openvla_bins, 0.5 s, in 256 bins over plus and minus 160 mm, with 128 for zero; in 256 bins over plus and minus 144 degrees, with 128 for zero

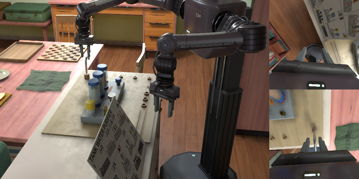R -297 -208 1934, 0 89 45, -99 -6 13, 30. L 115 87 1274, 0 87 49, -78 -31 55, 54. Base. Camera 922, 0 -87 -49

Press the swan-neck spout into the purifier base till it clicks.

127 158 144 128 128 128 69 128 128 128 128 128 128 125 128 128 128
